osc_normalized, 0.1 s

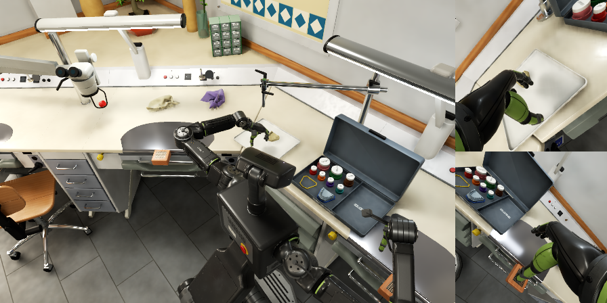R 353 -310 247, 0 0 -100, 95 33 0, 96, tips 15 -12 123, 21 106 124, 4 106 125, -13 107 122, -28 104 102. L 380 474 74, 0 0 -100, -100 6 0, 73, tips 15 -3 124, 24 -91 125, 6 -91 126, -10 -40 66, -21 -39 60. Base. Camera -346 -494 1235, 33 62 -71, 85 -53 -6

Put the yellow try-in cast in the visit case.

[0.000, 0.000, 0.000, 0.000, 0.000, 0.000, -1.00, 0.000, 0.000, 0.000, 0.000, 0.000, 0.000, 0.000, 0.000, 0.000, 0.000, 0.000, 0.000, 0.000, 0.000, 0.000, -0.003, 0.116, -0.011, 0.000, 0.000, 0.000, -0.54, 0.000, 0.000, 0.000, 0.000, 0.000, 0.000, 0.000, 0.000, 0.000, 0.000, 0.000, 0.000, 0.000, 0.000, 0.000, 0.000, 0.000, 0.000]
